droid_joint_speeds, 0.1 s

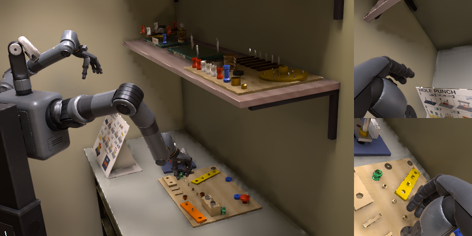R joints 54 115 -112 117 -12 -16 122, 405 -491 921, 0 0 -100, 96 -28 0, 27, tips 17 25 124, 25 68 125, 6 68 125, -13 40 67. L joints 82 58 -44 116 71 -102 69, 555 88 1315, 0 0 -100, -100 0 0, 96, tips 17 13 122, 29 -106 123, 6 -107 125, -18 -107 121. Torso joints 740. Base. Camera -1045 -1360 1779, 81 49 -33, 49 -87 -7

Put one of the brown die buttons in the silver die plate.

[0.00, -0.07, -0.36, -0.28, -0.85, -0.10, 1.15, 0.72, 0.000, 0.000, 0.000, 0.000, 0.000, 0.000, 0.000, 0.000, 0.000, 0.000, 0.000, 0.000, 0.00, 0.00, -0.01, -0.01, 0.00, 0.01, -0.01, 0.00, 0.000, 0.000, 0.000, 0.000, 0.000, 0.000, 0.000, 0.000, 0.000, 0.000, 0.000, 0.000, 0.000, 0.000, 0.000, 0.00]
